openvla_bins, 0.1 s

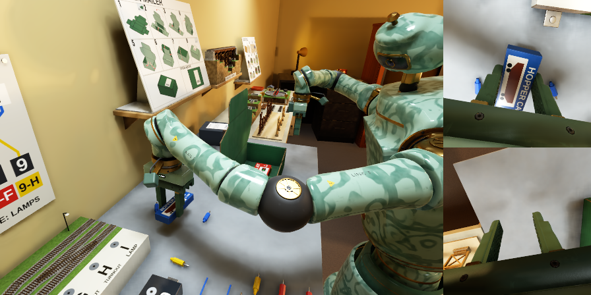R 312 -72 1024, -1 91 41, -32 38 -87, 44. L -127 153 624, -2 91 41, -91 -19 38, 41. Base. Camera 465, 1 -91 -42

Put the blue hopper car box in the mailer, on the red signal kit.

128 128 128 128 128 128 102 147 119 124 128 127 128 72 128 128 128
